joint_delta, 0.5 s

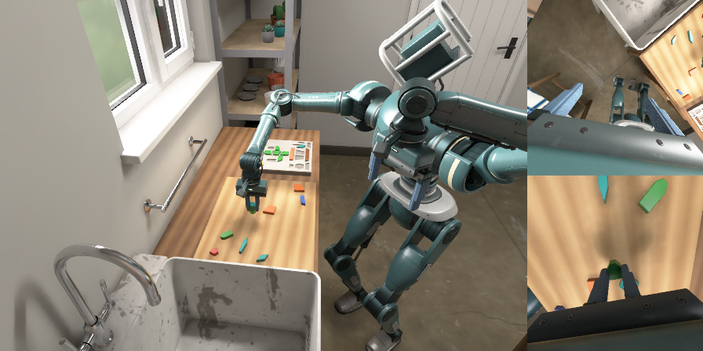R joints 89 41 -111 84 -88 68 -14, 514 -246 76, 0 0 -100, 83 -55 0, 23. L joints 149 47 -118 101 -50 101 -132, 381 239 451, 0 0 -100, 0 -100 0, 110. Torso joints 399. Base. Camera 867 614 887, -35 -74 -58, -90 44 -3

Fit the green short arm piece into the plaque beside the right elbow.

R541700445642464481648477 L505498493501502496498500
